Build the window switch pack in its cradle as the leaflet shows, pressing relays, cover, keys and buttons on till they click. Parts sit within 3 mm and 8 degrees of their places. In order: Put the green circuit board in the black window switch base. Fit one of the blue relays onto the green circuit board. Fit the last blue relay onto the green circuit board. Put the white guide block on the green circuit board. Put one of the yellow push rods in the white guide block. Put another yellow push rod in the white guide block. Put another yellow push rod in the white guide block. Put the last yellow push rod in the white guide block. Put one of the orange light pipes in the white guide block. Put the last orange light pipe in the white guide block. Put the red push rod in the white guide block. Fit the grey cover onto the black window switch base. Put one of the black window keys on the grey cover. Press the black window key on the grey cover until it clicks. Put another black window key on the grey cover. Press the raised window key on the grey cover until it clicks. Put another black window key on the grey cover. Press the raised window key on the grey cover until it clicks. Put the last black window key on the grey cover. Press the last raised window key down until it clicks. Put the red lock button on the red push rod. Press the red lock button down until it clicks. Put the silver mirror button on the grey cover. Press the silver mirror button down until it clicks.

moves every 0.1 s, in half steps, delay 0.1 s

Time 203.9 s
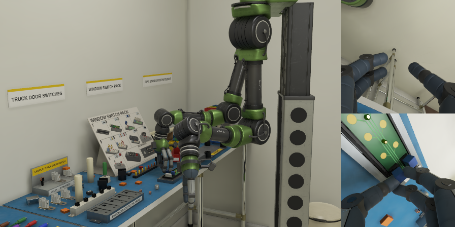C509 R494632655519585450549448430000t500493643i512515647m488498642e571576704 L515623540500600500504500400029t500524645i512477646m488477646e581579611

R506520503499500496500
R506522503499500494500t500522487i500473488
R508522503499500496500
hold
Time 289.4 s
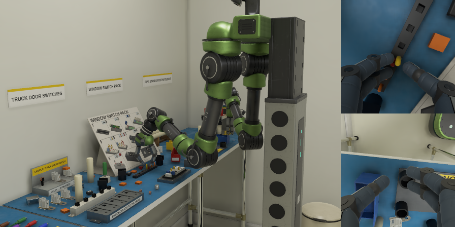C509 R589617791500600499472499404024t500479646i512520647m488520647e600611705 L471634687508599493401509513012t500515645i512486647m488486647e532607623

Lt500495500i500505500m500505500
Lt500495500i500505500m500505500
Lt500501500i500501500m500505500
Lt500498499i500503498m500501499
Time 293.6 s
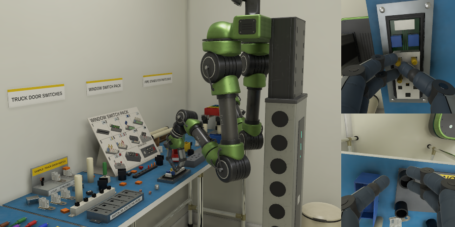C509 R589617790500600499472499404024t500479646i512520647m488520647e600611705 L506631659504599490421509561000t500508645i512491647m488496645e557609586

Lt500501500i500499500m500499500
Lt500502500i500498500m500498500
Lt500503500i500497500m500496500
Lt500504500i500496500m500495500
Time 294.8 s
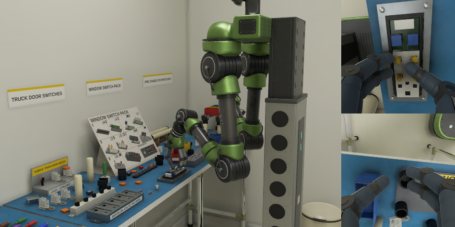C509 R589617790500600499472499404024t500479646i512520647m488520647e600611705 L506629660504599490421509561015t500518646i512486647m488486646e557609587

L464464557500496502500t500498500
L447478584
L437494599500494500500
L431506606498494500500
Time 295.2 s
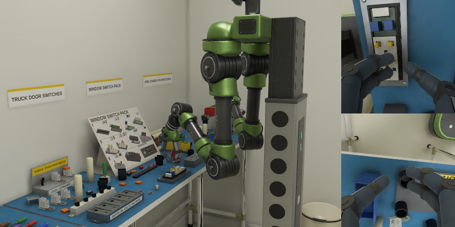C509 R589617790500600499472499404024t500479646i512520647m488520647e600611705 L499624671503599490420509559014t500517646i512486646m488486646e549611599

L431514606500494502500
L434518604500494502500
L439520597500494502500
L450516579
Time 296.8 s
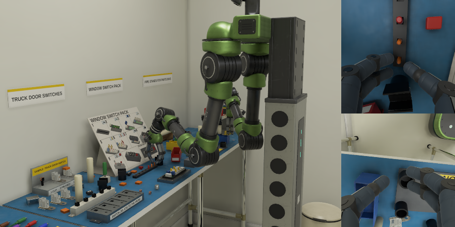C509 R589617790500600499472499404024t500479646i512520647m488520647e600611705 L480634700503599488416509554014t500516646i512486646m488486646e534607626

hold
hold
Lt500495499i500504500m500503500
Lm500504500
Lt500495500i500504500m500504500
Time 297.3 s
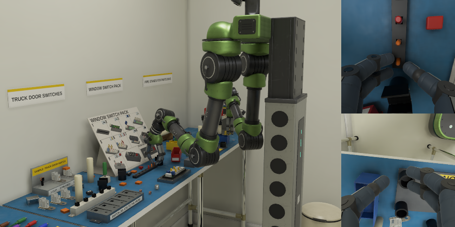C509 R589617790500600499472499404024t500479646i512520647m488520647e600611705 L480636700503599489416508554010t500514645i512487646m488487646e534607626

Lt500496500i500505500m500504500
Lt500496500m500504500
Lt500495500i500505500m500504500
L503496496i500505500m500504500
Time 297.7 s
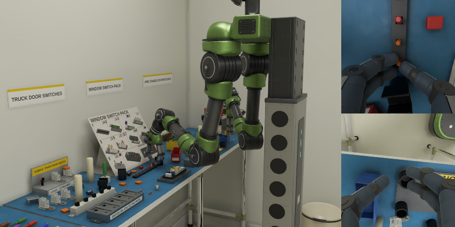C509 R589617790500600499472499404024t500479646i512520647m488520647e600611705 L480636700503599489416508554001t500509645i512491647m488492646e534607626

L503482494t500499499i500502499m500500499
L508468491t500497498i500504498m500501499
L522464477
L539468462t500495498i500505498m500502499
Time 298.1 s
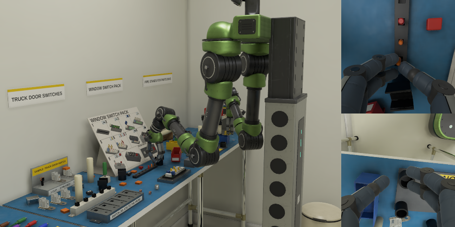C509 R589617790500600499472499404024t500479646i512520647m488520647e600611705 L481632699503599489416508554000t500508645i512492647m488494646e534607626

L557474441t500496499m500502500
L571474427
L579478418500500498500
L581480416
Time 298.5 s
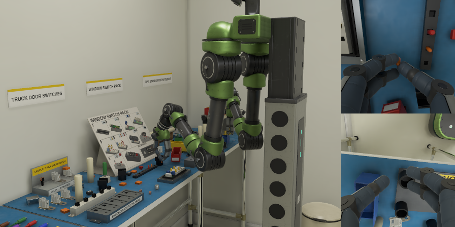C509 R589617790500600499472499404024t500479646i512520647m488520647e600611705 L491627689502599489416508554000t500508645i512492647m488495646e539609619

L571486425
L562492435
L544504455
L530514468
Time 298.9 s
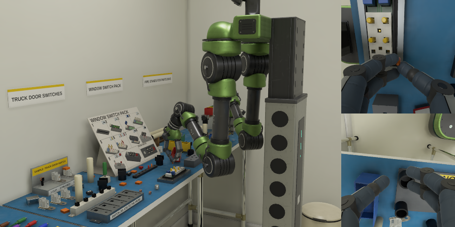C509 R589617790500600499472499404024t500479646i512520647m488520647e600611705 L503625676503599489416508554000t500508645i512492647m488495646e546611605

L515514484
hold
hold
hold
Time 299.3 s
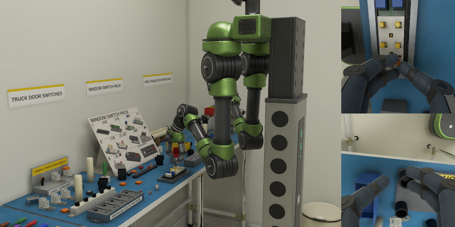C509 R589617790500600499472499404024t500479646i512520647m488520647e600611705 L506627673503599489416509554000t500508645i512492647m488495646e549611600

hold
L500502498
L500504498
L500506498
L502506498
L502506498
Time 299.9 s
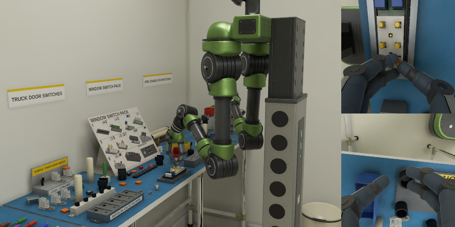C509 R589617790500600499472499404024t500479646i512520647m488520647e600611705 L506628674503599489416509554000t500508645i512492647m488495646e549611600

hold
L500504498
hold
L500504498
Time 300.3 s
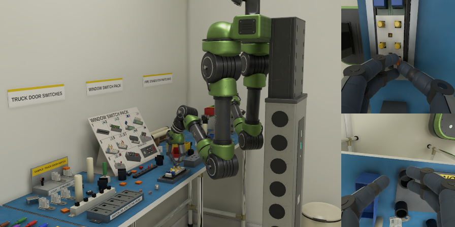C509 R589617790500600499472499404024t500479646i512520647m488520647e600611705 L506629674503599489416509554000t500508645i512492647m488495646e549611599

L500504498
L503506496
L503508496
L500506498
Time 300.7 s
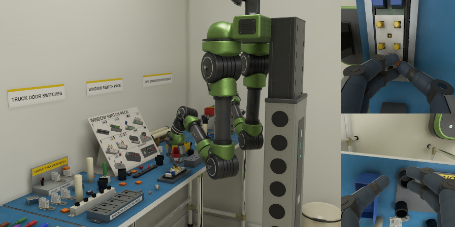C509 R589617790500600499472499404024t500479646i512520647m488520647e600611705 L506630674503599489416509554000t500508645i512492647m488495646e549611599

hold
L500500498
hold
hold
Lt500499499i500503499
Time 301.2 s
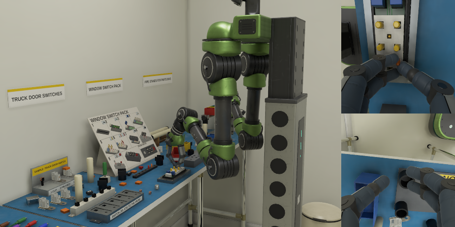C509 R589617790500600499472499404024t500479646i512520647m488520647e600611705 L506631673503599489416509554000t500507645i512492647m488495646e549611598

Lt500499500i500501500
Lt500501500i500498500m500498500
Lt500503500i500497500m500497500
Lt500504500i500496500m500495500
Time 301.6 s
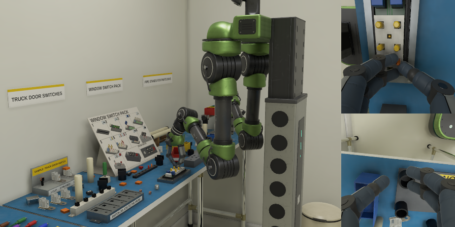C509 R589617790500600499472499404024t500479646i512520647m488520647e600611705 L506631673503599489416509554000t500508646i512491647m488495646e549611598

Lt500507500i500494500m500493501
Lt500505500i500496500m500493501
hold
hold
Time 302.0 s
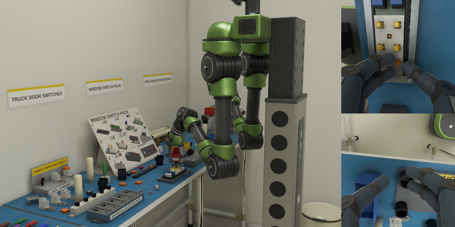C509 R589617790500600499472499404024t500479646i512520647m488520647e600611705 L506631673503599489416509554010t500514645i512486647m488489646e549611598

hold
L498492502m500499500
L491478505
L477472514500496500500
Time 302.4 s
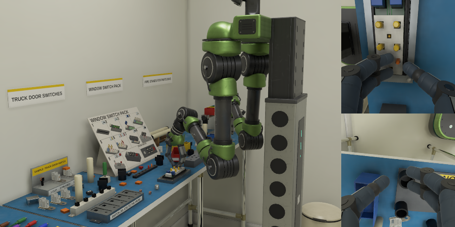C509 R589617790500600499472499404024t500479646i512520647m488520647e600611705 L506630674503599489416509554013t500515645i512485647m488486647e549611599

L459478528500490500500
L436490544500482500500
L415500557500476500500
L404506565500474500500
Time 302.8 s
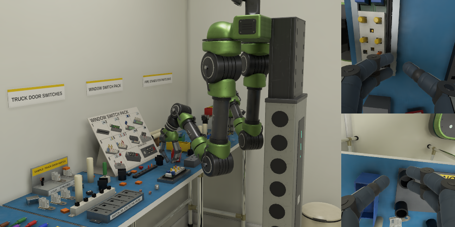C509 R589617790500600499472499404024t500479646i512520647m488520647e600611705 L499627678504599489413509549013t500515645i512485647m488486647e545611607

L400508566500474502500
L413508558502478502500
L434504544502482502500
L459502526
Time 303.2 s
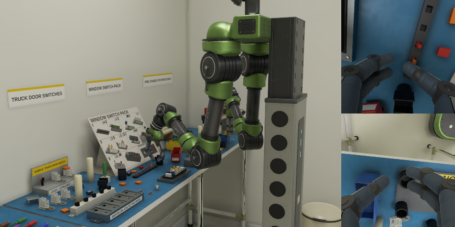C509 R589617791500600499472499404024t500479646i512520647m488520647e600611705 L482629690506599489407509535013t500515645i512485647m488486647e535608623

L480500511
hold
hold
hold
L500514498500498500500
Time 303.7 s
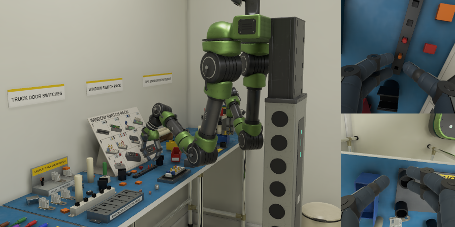C509 R589617790500600499472499404024t500479646i512520647m488520647e600611705 L477629694506599490405509531013t500515645i512485647m488486647e532606627

L500526498
L500534498
L500532498
hold
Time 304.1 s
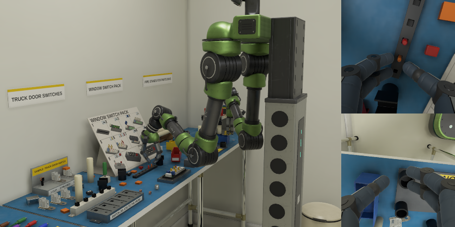C509 R589617790500600499472499404024t500479646i512520647m488520647e600611705 L476632694506599490405509530013t500515645i512485647m488486647e533607626

L500510498
hold
hold
hold
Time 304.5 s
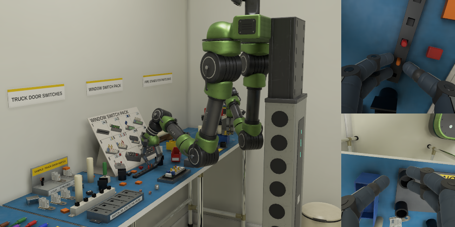C509 R589617790500600499472499404024t500479646i512520647m488520647e600611705 L476636694506599490405509530013t500515645i512485647m488486647e533607625

Lt500496500i500506499m500504500
Lt500495500m500505500
Li500506499m500505500
Lt500495500i500505500m500505500
Lt500495500i500504500m500505500
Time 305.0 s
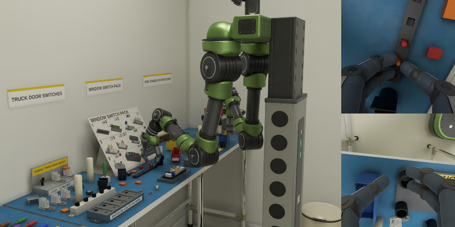C509 R589617790500600499472499404024t500479646i512520647m488520647e600611705 L476636694506599490405509530004t500511645i512491646m488490647e533607625

Lt500495500i500504500m500505500
Lt500498499i500502499m500501499
Lt500497498i500504498m500501499
L503496496
